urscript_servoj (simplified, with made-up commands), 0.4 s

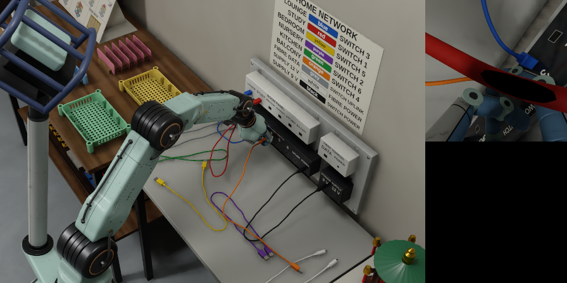R joints -13 26 81 -11 34 17, 648 134 113, 46 4 -89, 89 4 46, 19, tips 0 28 102, 13 1 145, -12 1 144. Torso joints 114. Base. Camera -269 -919 1465, 40 59 -70, 83 -56 1
servoj([-0.2306, 0.4524, 1.4163, -0.1874, 0.5988, 0.2925])
rq_move(220)
set_thumb([0.000, 0.028, 0.102])
set_index([0.013, 0.001, 0.145])
set_middle([-0.012, 0.001, 0.144])
set_torso([0.114])
set_base([0.000, 0.000, 0.0000])

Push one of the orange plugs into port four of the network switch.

servoj([-0.2269, 0.4603, 1.4132, -0.1921, 0.5631, 0.2963])
rq_move(219)
set_index([-0.012, -0.002, 0.130])
set_middle([0.013, 0.000, 0.129])
set_base([0.000, 0.000, -0.0001])
